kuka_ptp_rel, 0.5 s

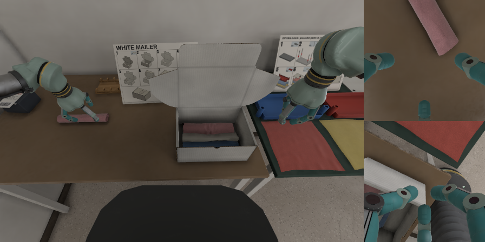R joints 81 62 -71 108 135 -128 -89, 452 -353 219, 0 0 -100, -100 0 0, 20, tips 0 -18 147, 16 9 146, -16 9 146. L joints 90 58 -102 86 -118 79 8, 564 408 119, 20 0 -98, 98 0 20, 85, tips 0 51 147, 44 -25 147, -44 -25 147. Torso joints 395. Base. Head 0 50. Camera 103 0 625, 64 0 -77, 0 -100 0

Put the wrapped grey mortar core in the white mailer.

R: GRIP(19.9)
L: PTP_REL {A1 -5.50, A2 -3.85, A3 2.11, A4 -21.53, A5 8.26, A6 -4.31, A7 -17.43}
L: GRIP(85.4)
